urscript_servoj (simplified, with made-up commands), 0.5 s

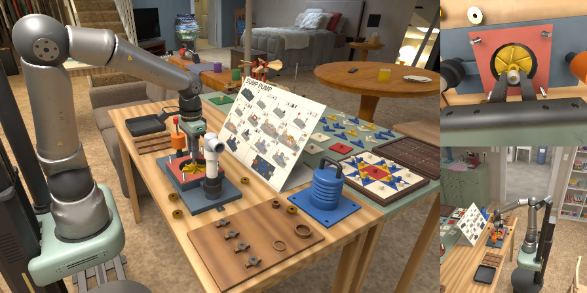R joints 91 13 95 122 -15 60 11, 401 -30 104, 0 0 -100, 0 100 0, 20. Torso joints 374. Base. Camera 105 -767 542, 42 78 -47, 88 -48 -1
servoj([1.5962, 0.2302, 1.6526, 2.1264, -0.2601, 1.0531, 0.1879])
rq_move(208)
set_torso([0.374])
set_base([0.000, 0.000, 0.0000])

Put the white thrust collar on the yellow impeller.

servoj([1.5152, 0.2331, 1.5659, 2.1558, -0.2724, 1.0054, 0.1970])
rq_move(255)
